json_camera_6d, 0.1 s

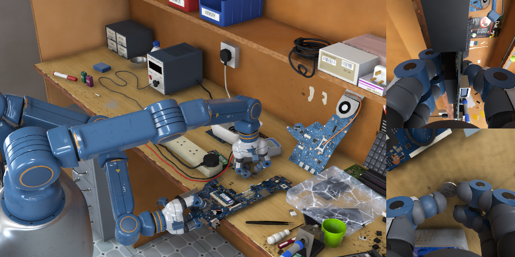R 185 126 1714, 14 85 50, -99 16 0, 8, tips 0 -16 108, 15 15 110, -15 14 108. L 24 234 1574, 93 -20 31, -2 -86 -50, 7, tips 0 18 114, 17 -12 120, -15 -10 119. Camera 1800, -2 -86 -50
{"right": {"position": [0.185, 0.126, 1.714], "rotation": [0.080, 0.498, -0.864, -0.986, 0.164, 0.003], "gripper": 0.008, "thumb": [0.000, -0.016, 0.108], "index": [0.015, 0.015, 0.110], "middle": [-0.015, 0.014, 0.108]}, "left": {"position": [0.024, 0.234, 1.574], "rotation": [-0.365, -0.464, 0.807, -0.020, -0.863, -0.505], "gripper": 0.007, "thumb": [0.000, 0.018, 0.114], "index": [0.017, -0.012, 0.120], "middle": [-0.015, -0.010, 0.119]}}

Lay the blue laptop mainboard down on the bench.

{"right": {"position": [0.185, 0.134, 1.717], "rotation": [0.081, 0.498, -0.863, -0.986, 0.166, 0.004], "gripper": 0.005, "thumb": [0.000, -0.014, 0.107], "index": [0.015, 0.013, 0.108], "middle": [-0.015, 0.014, 0.108]}, "left": {"position": [0.024, 0.234, 1.574], "rotation": [-0.364, -0.465, 0.807, -0.022, -0.862, -0.507], "gripper": 0.000, "thumb": [0.000, -0.003, 0.100], "index": [0.014, 0.012, 0.103], "middle": [-0.014, 0.011, 0.104]}}
